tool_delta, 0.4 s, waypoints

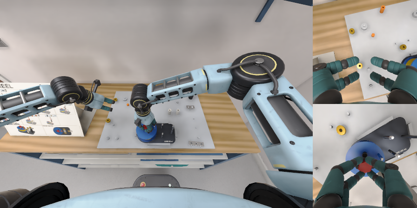R -52 485 240, 0 100 0, 87 0 -49, 4, tips 18 -12 130, 19 8 129, -19 13 130, -19 -7 129. L -263 436 335, 11 90 41, 97 0 -26, 21, tips 19 18 109, 19 -18 109, -19 -19 109, -19 19 109. Base. Head 0 52. Camera 581, 0 78 62, 100 0 0

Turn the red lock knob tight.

R500501499500500510521t500492501i500515502m500506501r500483502 L500500500500500501501i500500499m500500500r500500500
